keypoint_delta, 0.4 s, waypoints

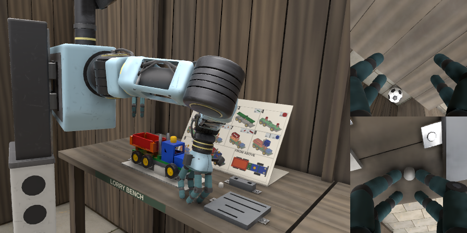R 62 369 761, -17 98 -11, 54 0 -84, 18, tips 19 -17 131, 19 17 131, -19 17 131, -19 -17 131. L -164 229 1318, 0 100 0, 9 0 -100, 70, tips 18 43 131, 19 -43 131, -19 -43 131, -19 43 131. Base. Camera 389, 1 18 98, 100 -4 0

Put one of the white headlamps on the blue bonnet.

R499500500506500493499500506t500503500i500497500m500492500r500508500 L500500500500500496499500505t500501500i500499500m500499500r500501500 B500500500
